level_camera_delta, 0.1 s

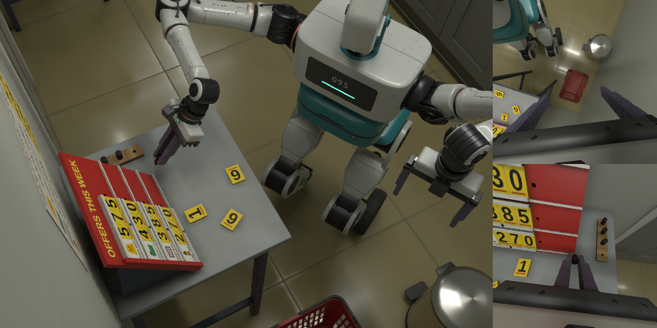R -206 1367 794, -49 83 -25, -46 0 89, 16. L 426 1153 554, 0 100 0, 83 0 -56, 128. Camera 1464, 2 87 49, 100 -2 0

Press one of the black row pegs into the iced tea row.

R525504461491499517484 L500500500
